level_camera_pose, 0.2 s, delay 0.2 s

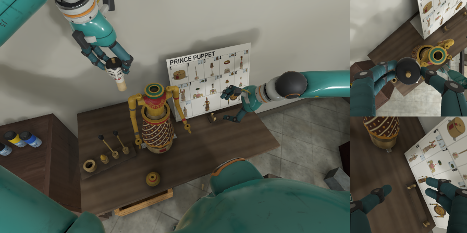R 211 513 401, -49 82 30, 3 -33 94, 64, tips 0 -41 141, 12 40 141, -12 40 141. L -148 287 354, 8 97 23, 92 2 -39, 43, tips 0 30 146, 12 -29 147, -12 -32 147. Base. Camera 709, 2 82 57, 100 -3 0
R553628350451582530503467594064t500500500i500500500m500500500 L463572338508597523592502461043t500500500i500500500m500500500 B500500500

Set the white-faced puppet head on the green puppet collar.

L483565339506597524593503464028t500483495i500515496m500515497
